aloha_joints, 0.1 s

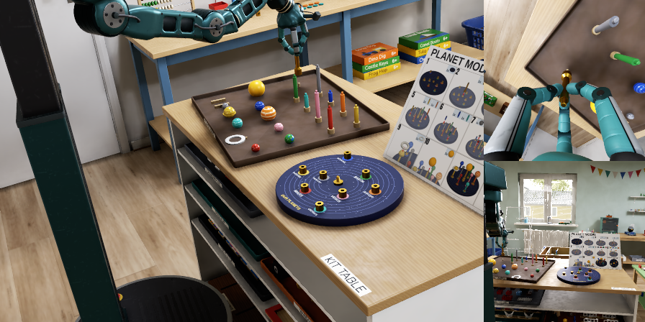R joints -27 63 43 -10 -61 -164, 688 295 133, 9 5 -99, -97 -23 -10, 7, tips 0 -11 150, 11 6 150, -10 6 150. Torso joints 602. Base. Camera -9 -1519 755, 22 86 -46, 94 -31 -12
[-0.476, 1.108, 0.748, -0.175, -1.071, -2.868, 0.05, 0.000, -0.011, 0.150, 0.011, 0.006, 0.150, -0.010, 0.006, 0.150, 0.602, 0.000, 0.000, 0.000]

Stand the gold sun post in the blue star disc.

[-0.457, 1.118, 0.911, -0.176, -1.253, -2.876, 0.18, 0.000, 0.016, 0.133, -0.022, -0.013, 0.122, 0.021, -0.012, 0.123, 0.602, 0.000, 0.000, 0.000]
